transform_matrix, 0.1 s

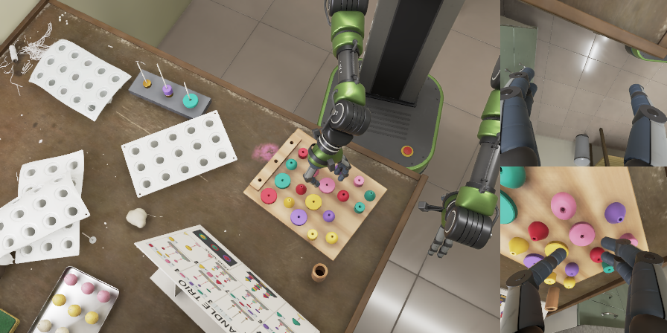R 568 -140 66, 15 18 -97, -61 79 5, 48, tips 0 -33 145, 12 32 147, -12 32 147. L 627 164 94, 0 0 -100, -100 0 0, 126, tips 0 75 145, 12 -74 147, -12 -74 147. Camera 1074 -136 1357, -35 -16 -92, -28 96 -6
right matrix: -0.781 -0.606 0.149 0.568 -0.581 0.794 0.179 -0.140 -0.227 0.054 -0.972 0.066; gripper: 0.048; thumb: 0.000 -0.033 0.145; index: 0.012 0.032 0.147; middle: -0.012 0.032 0.147
left matrix: 0.003 -1.000 -0.001 0.627 -1.000 -0.003 0.001 0.164 -0.001 0.001 -1.000 0.094; gripper: 0.126; thumb: 0.000 0.075 0.145; index: 0.012 -0.074 0.147; middle: -0.012 -0.074 0.147

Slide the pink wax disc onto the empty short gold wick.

right matrix: -0.781 -0.606 0.149 0.572 -0.581 0.794 0.179 -0.137 -0.227 0.054 -0.972 0.046; index: 0.012 0.031 0.147
